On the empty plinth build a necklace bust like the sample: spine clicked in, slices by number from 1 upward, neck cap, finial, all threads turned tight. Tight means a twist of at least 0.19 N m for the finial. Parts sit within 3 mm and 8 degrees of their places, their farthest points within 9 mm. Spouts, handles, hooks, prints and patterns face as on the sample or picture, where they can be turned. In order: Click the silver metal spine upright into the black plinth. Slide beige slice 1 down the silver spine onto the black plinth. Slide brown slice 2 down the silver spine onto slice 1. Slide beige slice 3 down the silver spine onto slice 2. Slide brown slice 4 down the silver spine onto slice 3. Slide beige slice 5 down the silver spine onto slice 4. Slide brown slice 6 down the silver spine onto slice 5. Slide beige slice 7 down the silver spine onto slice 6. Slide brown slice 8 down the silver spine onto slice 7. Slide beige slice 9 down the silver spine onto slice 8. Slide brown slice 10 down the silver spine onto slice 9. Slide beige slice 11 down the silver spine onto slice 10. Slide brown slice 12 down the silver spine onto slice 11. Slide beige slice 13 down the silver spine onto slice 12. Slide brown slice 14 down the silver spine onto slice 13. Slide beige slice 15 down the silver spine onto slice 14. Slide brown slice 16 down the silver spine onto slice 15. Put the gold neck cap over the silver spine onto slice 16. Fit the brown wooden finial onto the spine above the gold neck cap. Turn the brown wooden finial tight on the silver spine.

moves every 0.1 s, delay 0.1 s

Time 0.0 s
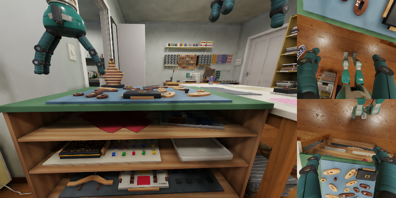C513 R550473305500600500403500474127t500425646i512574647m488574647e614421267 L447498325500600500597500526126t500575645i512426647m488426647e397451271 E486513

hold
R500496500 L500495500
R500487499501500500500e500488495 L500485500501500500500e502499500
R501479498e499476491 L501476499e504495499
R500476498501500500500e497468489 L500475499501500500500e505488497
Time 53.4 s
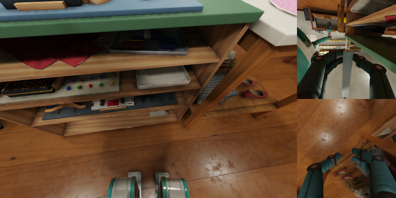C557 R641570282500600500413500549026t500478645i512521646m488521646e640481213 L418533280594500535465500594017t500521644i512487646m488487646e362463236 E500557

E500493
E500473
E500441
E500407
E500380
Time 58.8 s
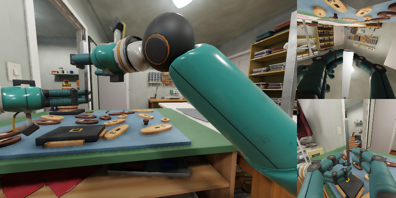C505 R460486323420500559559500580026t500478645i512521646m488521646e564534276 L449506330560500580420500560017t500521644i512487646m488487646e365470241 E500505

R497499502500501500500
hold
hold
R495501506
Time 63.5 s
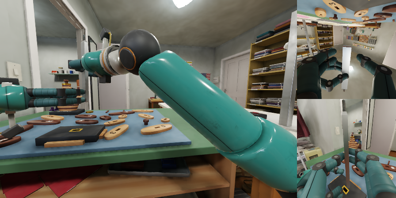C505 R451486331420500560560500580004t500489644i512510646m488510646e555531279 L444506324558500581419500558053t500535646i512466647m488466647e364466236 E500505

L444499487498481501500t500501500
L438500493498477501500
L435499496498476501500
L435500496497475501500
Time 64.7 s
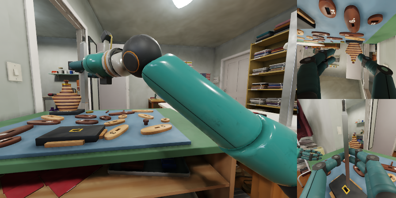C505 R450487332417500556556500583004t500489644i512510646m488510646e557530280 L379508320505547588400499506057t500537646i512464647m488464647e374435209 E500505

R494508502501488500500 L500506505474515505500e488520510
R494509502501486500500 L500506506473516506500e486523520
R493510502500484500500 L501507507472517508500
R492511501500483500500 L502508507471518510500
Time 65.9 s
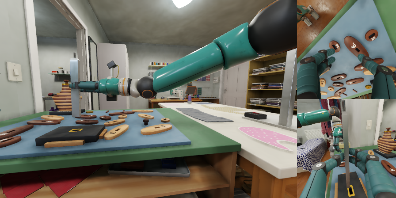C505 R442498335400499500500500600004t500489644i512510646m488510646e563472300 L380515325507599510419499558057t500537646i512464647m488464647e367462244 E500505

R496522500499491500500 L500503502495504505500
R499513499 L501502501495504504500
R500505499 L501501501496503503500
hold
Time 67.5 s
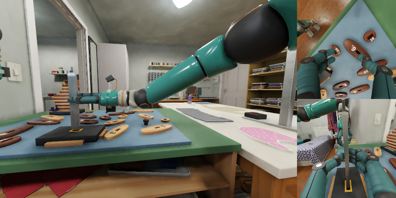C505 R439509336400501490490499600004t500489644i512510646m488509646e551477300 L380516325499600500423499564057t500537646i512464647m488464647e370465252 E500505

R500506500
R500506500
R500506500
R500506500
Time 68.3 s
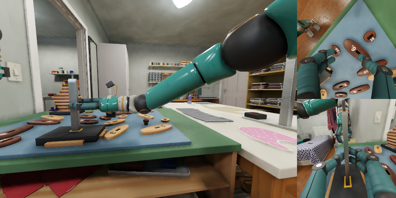C505 R439514336400501491491499600004t500489644i512510646m488509646e550481299 L380516325499600500423499564057t500537646i512464647m488464647e370465252 E500505

R500504499
R500504500
R500500500500500500500
R500500500
hold
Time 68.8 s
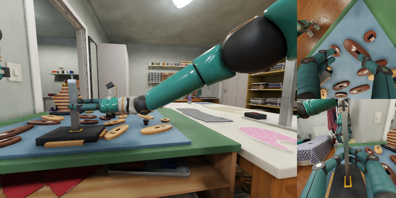C505 R439514336400501491491498600004t500489644i512510646m488509646e550482299 L380516325499600500423499564057t500537646i512464647m488464647e369465252 E500505

hold
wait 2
R500501500
R500503500
R500506500
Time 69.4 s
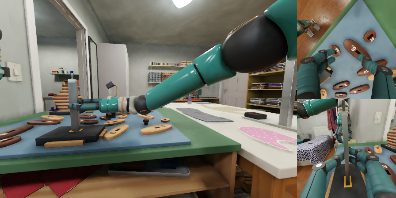C505 R439514336400501491491498600004t500489644i512510646m488509646e550482299 L380516325499600500423499564057t500537646i512464647m488464647e370465252 E500505

R500508500
R500510500500500499500
R500511500
R500514500
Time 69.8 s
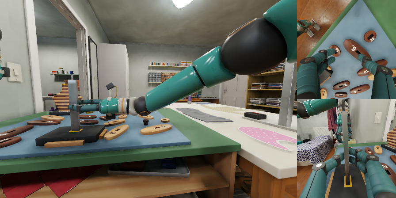C505 R439514336400500490490498600004t500489644i512509646m488509646e549483299 L380516325499600500423499564057t500537646i512464647m488464647e369465252 E500505

R500516500t500529482i500476488m500476488
R500518500
R500521500
R500523500
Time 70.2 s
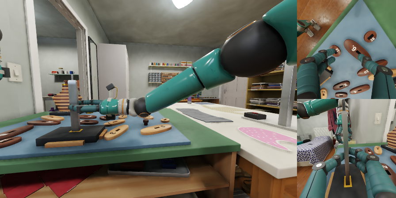C505 R439515337400498490490498600004t500489644i512510646m488509646e549484299 L380516325499600500423499564057t500537646i512464647m488464647e369466252 E500505

R499501502500500500500 L499502502
R499501501500500498500
hold
R500502501
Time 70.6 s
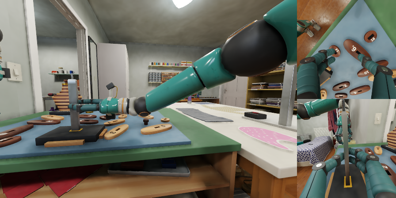C505 R439514336400499490490498600004t500489644i512509646m488509646e549483299 L380517325499600500423500564057t500537646i512464647m488464647e369466252 E500505

hold
hold
R500500501
hold
hold
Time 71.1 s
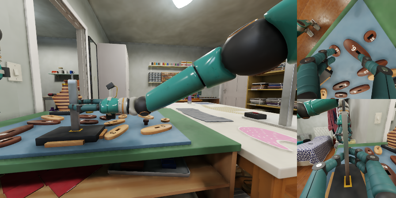C505 R439514336400500490490498600004t500489644i512510646m488509646e550483299 L380516325499600500423499564057t500537646i512464647m488464647e369465252 E500505

hold
hold
R500500500
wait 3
Rt500519490i500485493m500485493
Rt500503499i500497499m500497499
Rt500499500i500501500m500501500
Rt500498500i500502500m500502500
Rt500497500i500503500m500503500
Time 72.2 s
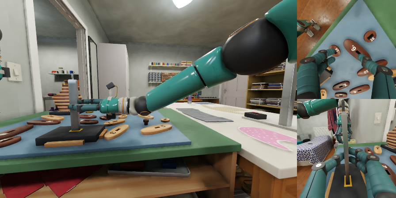C505 R439514336400500491491498600007t500487645i512511646m488511646e550483299 L380516325499600500423499564057t500537646i512464647m488464647e369465252 E500505

Rt500494500i500507500m500507500
Rt500492500i500508500m500508500
Rt500495500 L500500500
hold
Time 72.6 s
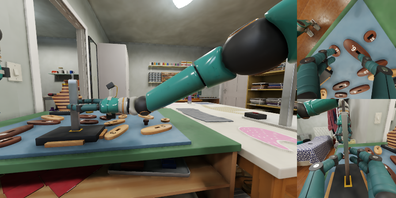C505 R439514336400500490490498600018t500482645i512517646m488517646e550483299 L380516325499600500423499564057t500537646i512464647m488464647e370465252 E500505

hold
hold
hold
R510496501500500499500
R521492502500501497500
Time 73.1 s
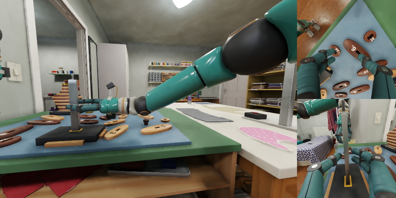C505 R440514336400500490490498600024t500479645i512520646m488520646e550483299 L380516325499600500423499564057t500537646i512464647m488464647e370465252 E500505

R530488504500506493500
R533487503500512488500
R531487502499518483500e546456495
R528491501498522478500
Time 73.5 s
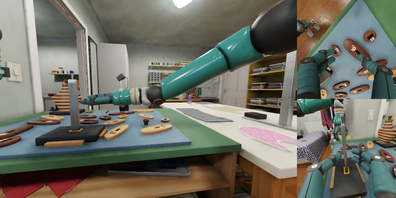C505 R453509338401513504503499600024t500479645i512520646m488520646e565473300 L380516325499600500423499564057t500537646i512464647m488464647e369465252 E500505

R524494500496523476500
R524497500493523476500
R524496501492523476500
R526496503489525475500
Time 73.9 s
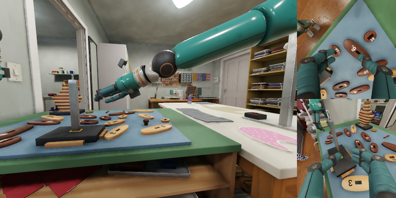C505 R464508339417546533537500593024t500479645i512520646m488520646e580461297 L380517325499600500423500564057t500537646i512464647m488464647e369465252 E500505

R529495504484529474500
R531495505480531474500
R532496506478532476500
R532496507476532479500
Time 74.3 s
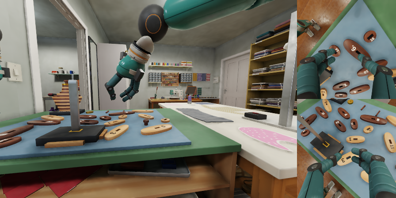C505 R478506340457579544572500570024t500479645i512520646m488520646e574446294 L380517325499600500423499564057t500537646i512464647m488464647e370465252 E500505

R532496507474531482500
R527497506476526487500
R520498505481520492500
R515498504486514495500
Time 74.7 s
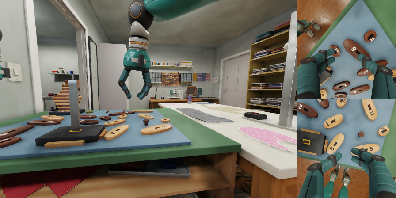C505 R491504342491597523594500535024t500479645i512520646m488520646e563442294 L380517325499600500423499564057t500537646i512464647m488464647e370465252 E500505

R511499503491510497500
R508500502493508498500
R507500501494506498500
R505500501495505498500
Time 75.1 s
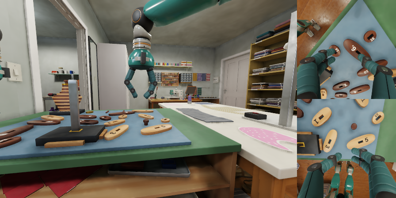C505 R495504342498600509598500520024t500479645i512520646m488520646e558444295 L380517325499600500423499564057t500537646i512464647m488464647e370465252 E500505

R505500502495505499500
R506500502495505499500
R506499502495505499500
R504499501497504500500
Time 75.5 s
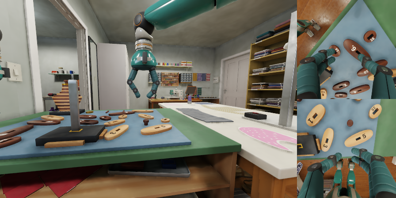C505 R498503343500600502599500513024t500479645i512520646m488520646e557445295 L380517325499600500423499564057t500537646i512464647m488464647e370465252 E500505

hold
hold
hold
hold
B501503501
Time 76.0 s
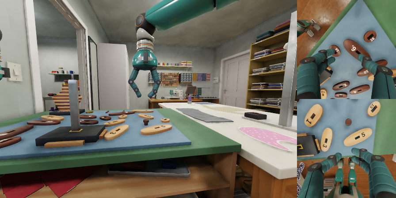C505 R498503343499600500599501511024t500479645i512520646m488520646e556446295 L380517325499600500423499564057t500537646i512464647m488464647e370465252 E500505

B502507502
B503510502
B504514503
B505518504
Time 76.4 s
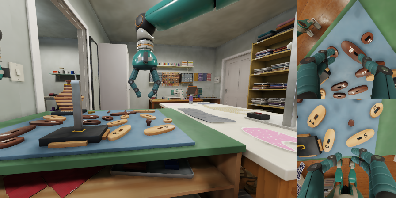C505 R498503343499600500599501511024t500479645i512520646m488520646e557446295 L380517325499600500423499564057t500537646i512464647m488464647e370465252 E500505

B506521505
B508524506
B509527506
B509530507
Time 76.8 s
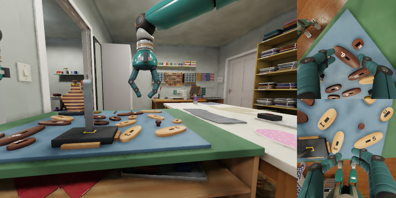C505 R498503343499600500599501511024t500479645i512520646m488520646e558446295 L380517325499600500423499564057t500537646i512464647m488464647e371466252 E500505

B509532508
B510534508
B510536508
B511537508
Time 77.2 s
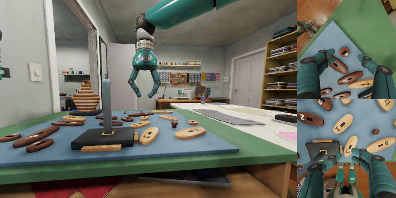C505 R498503343499600500599501511024t500479645i512520646m488520646e558446295 L380516325499600500423499564057t500537646i512464647m488464647e372466252 E500505

B511538509
B512539509
B512539509
B511538509
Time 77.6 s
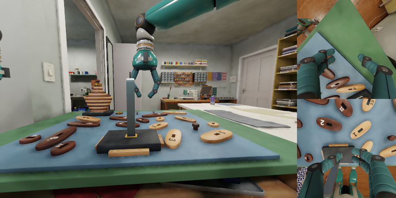C505 R498503343500600500599500511024t500479645i512520646m488520646e559446294 L380517325499600500423499564057t500537646i512464647m488464647e372465252 E500505

B511538509
B511538509
B511537509
B510535508
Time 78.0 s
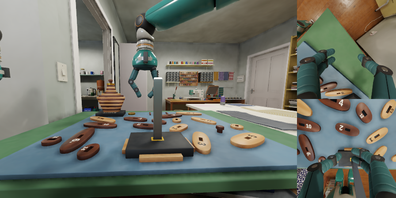C505 R498503343500600500599500511024t500479645i512520646m488520646e559446294 L380517325499600500423499564057t500537646i512464647m488464647e372465252 E500505

B510533508
B509531507
B509528507
B508525506
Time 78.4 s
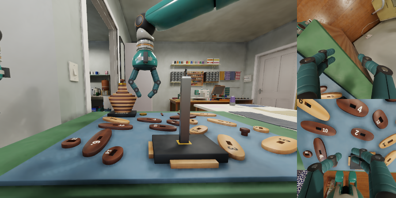C505 R498503343500600500599500511024t500479645i512520646m488520646e558446295 L380517325499600500423499564057t500537646i512464647m488464647e371465252 E500505

B507522505
B505519504
B504515504
B503512503
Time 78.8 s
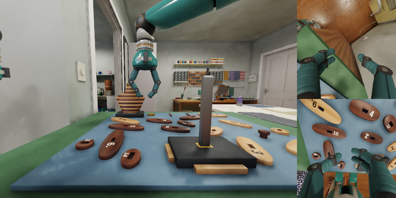C505 R498503343500600500599500511024t500479645i512520646m488520646e557446295 L380517325499600500423500564057t500537646i512464647m488464647e371465252 E500505

B503508502
B502504501
hold
hold
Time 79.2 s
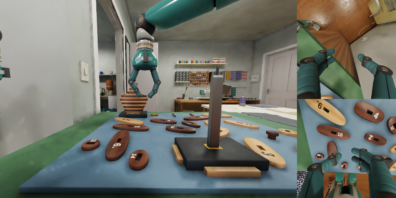C505 R498503343500600500599500511024t500479645i512520646m488520646e556446295 L380517325499600500423500564057t500537646i512464647m488464647e370465252 E500505

hold
hold
hold
hold
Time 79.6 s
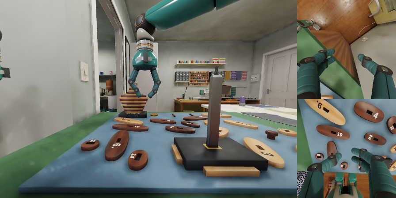C505 R498503343500600500599500511024t500479645i512520646m488520646e556446295 L380517325499600500423499564057t500537646i512464647m488464647e370465252 E500505

hold
R515504500497507499500t500491500i500509500m500509500
R532509500493516498500t500485500i500515500m500515500
R550514500489524498500
R560516499486529499500t500492500
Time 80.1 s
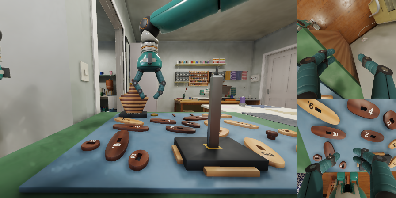C505 R505505343501600496600499499038t500472645i512527647m488527647e560447296 L380517325499600500423499564057t500537646i512464647m488464647e370466252 E500505

R567518499484533501500e545513498
R570519499484534502500e546513495
R571519499485534504500e548516493
R569519498485533506500e548519489
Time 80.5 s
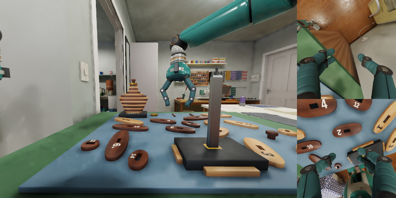C505 R532512342492597475589495455054t500465645i512535647m488535647e579452295 L380517325499600500423499564057t500537646i512464647m488464647e370465252 E500505

R568521498486532507500e545520486
R563522498489530508500
R550525498492524507500
R533526498495516505500
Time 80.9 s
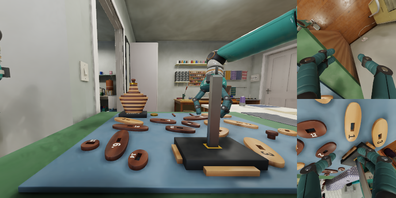C505 R560521341468588466559491420054t500464645i512535647m488535647e599461289 L380516325499600500423499564057t500537646i512464647m488464647e369465252 E500505

R515518499497507502500
R504507500499502500500
R499502500
hold
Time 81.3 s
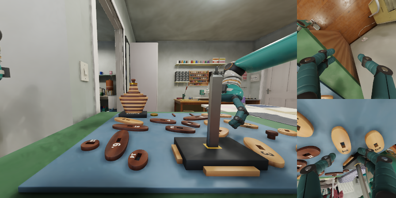C505 R569528340458585467547489413054t500464645i512535647m488535647e604466287 L380516325499600500423499564057t500537646i512464647m488464647e369465252 E500505

hold
hold
R498506502501500501500
R497513503502499501500
R498515503502499501500
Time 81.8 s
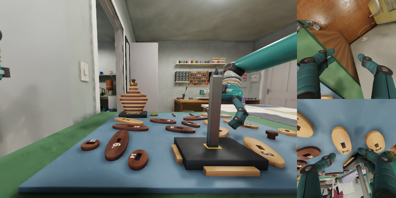C505 R569529341458585467547490412054t500464645i512535647m488535647e604467287 L380517325499600500423499564057t500537646i512464647m488464647e370465252 E500505

R499513502
R500512501
R500510500
R500507500
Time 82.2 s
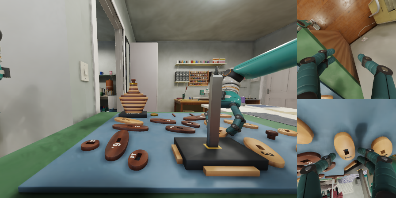C505 R568535342458585468548492413054t500464645i512535647m488535647e603470288 L380517325499600500423499564057t500537646i512464647m488464647e370465252 E500505

Rt500499501
hold
hold
R501503499499500499500t500503501i500496500m500496500
R501502499498500498500t500511500i500488500m500488500
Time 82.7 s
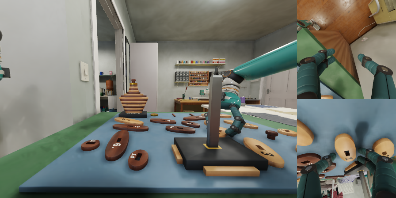C505 R568536342457585469548492413053t500465645i512536646m488535647e603471288 L380517325499600500423499564057t500537646i512464647m488464647e370466252 E500505

Rt500512500m500488500
R501502498498500499500t500505500i500496500m500497500
Rt500504499i500499500m500499500
Rt500507498i500496499m500498499
